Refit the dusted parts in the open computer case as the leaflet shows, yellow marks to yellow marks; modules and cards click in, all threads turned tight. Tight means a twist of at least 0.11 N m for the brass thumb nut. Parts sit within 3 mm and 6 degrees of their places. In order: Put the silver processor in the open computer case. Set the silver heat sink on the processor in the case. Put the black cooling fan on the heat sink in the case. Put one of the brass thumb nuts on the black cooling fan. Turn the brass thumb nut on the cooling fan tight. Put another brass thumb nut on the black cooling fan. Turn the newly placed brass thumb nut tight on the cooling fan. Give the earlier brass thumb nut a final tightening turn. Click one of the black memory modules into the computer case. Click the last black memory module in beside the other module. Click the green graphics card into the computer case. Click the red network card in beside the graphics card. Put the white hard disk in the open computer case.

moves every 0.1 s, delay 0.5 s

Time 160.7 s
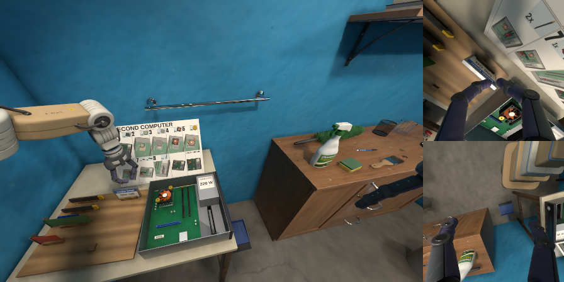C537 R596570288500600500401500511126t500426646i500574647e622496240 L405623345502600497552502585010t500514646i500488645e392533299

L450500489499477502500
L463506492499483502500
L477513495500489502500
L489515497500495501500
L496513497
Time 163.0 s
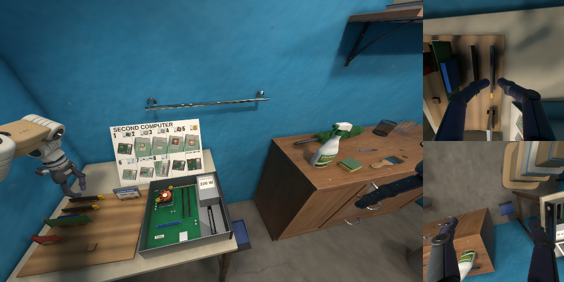C537 R596570288500600500401500511126t500426646i500574647e622496240 L359632336501600494482506598014t500515646i500485646e385545295

hold
hold
hold
hold
L500498499t500496500i500504500
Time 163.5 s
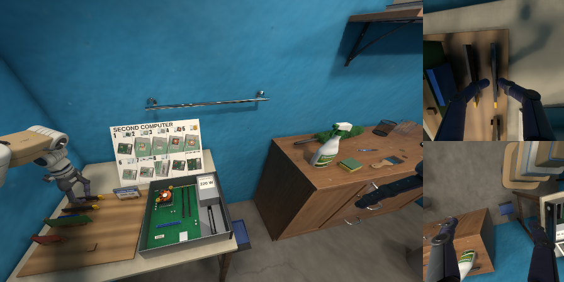C537 R596570288500600500401500511126t500426646i500574647e622496240 L360640334501600494487506599014t500515646i500485646e383549293

L499499500
Lt500496500
Lt500496500i500504500
Lt500496500i500504500
Lt500495500
Lt500493497i500511495
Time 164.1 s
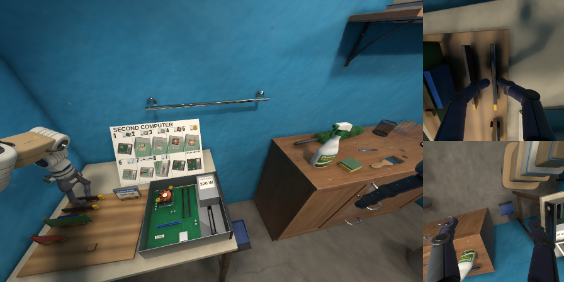C537 R596570288500600500401500511126t500426646i500574647e622496240 L359641335501600494487506599010t500513646i500487646e384550294

Lt500485491i500524486
L501497498t500478486i500534478
L501491498i500532479
L501483498i500532480
L501468498t500479488
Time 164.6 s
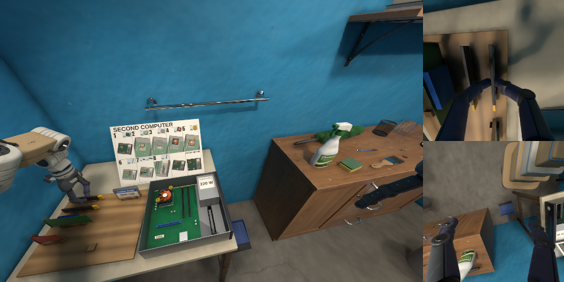C537 R596570288500600500401500511126t500426646i500574647e622496240 L359641335501600494487506599003t500509646i500489647e385550295

L503456497
L509454497500496500500
L519459497500492500500
L534473498500486500500e492479490
L548485498500479500500e494483492
